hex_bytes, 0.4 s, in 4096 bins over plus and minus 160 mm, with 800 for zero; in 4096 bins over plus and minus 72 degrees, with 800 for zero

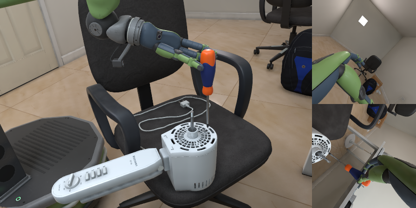R 70 209 513, 61 17 -77, 74 23 63, 21, tips 27 49 145, 24 87 145, 6 82 147. L -294 -27 1281, 96 27 -11, -15 12 -98, 118, tips 15 27 141, 23 -110 144, 6 -110 144. Camera 987, -5 52 86, 100 10 0

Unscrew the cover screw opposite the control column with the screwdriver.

81786277CB378C8887F3D8008008008008008008008008007FE7FC803800800800000800800800800800800800800800
